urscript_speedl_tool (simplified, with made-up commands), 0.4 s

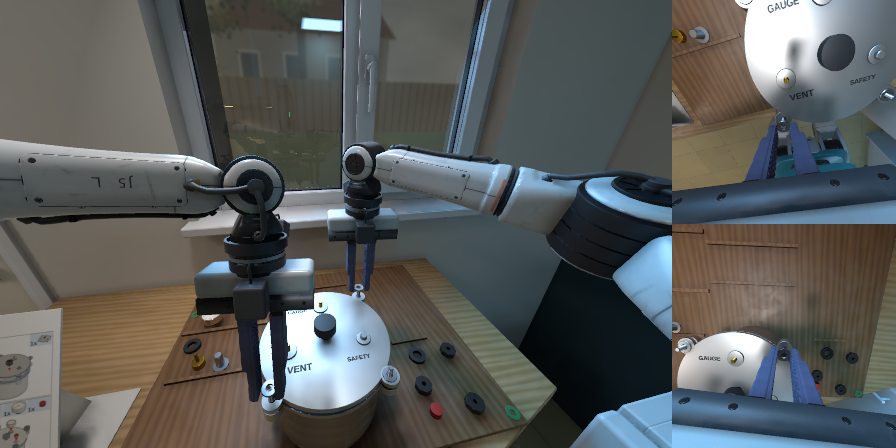R 49 317 391, 0 100 0, 100 0 8, 21. L -90 315 183, 1 97 -24, 100 1 8, 20. Base. Camera 513, 0 41 91, 100 0 0

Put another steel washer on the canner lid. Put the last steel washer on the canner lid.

right: speedl(in_tool([-0.001, 0.001, 0.018, 0.00, 0.00, 0.00]), a=5)
right: rq_move(254)
left: speedl(in_tool([0.003, 0.000, 0.017, 0.00, 0.00, 0.00]), a=5)
left: rq_move(255)
set_base([0.000, 0.000, 0.000])
